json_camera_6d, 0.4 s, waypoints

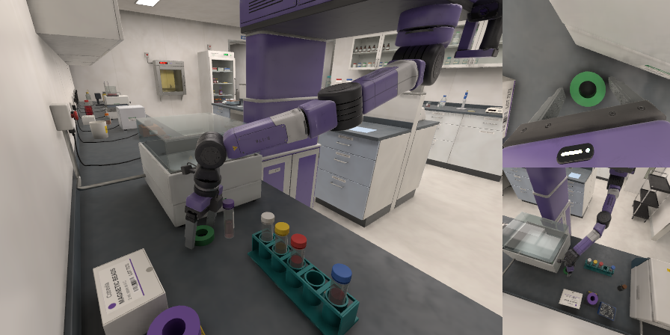R -146 188 661, -19 88 43, 37 -34 86, 94. Camera 441, 1 -93 -37
{"arm": {"position": [-0.146, 0.188, 0.661], "rotation": [-0.907, -0.326, 0.265, 0.374, -0.340, 0.863], "gripper": 0.094}}

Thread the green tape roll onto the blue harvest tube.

{"arm": {"position": [-0.147, 0.190, 0.663], "rotation": [-0.907, -0.325, 0.266, 0.375, -0.343, 0.861], "gripper": 0.059}}
